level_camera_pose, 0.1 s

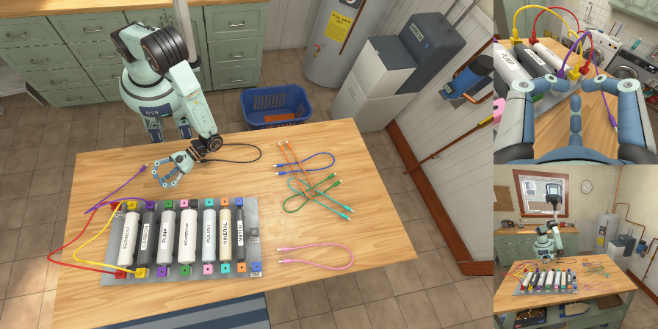R -293 817 323, -75 16 -64, -62 19 76, 20, tips 0 -18 132, 16 9 133, -16 9 133. Base. Camera 937, 4 90 44, 100 -4 0
R427704331425516436438519576020t500500500i500500500m500500500 B500500500

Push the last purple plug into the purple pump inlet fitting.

R424705332422523442452537579020t500499500i500501500
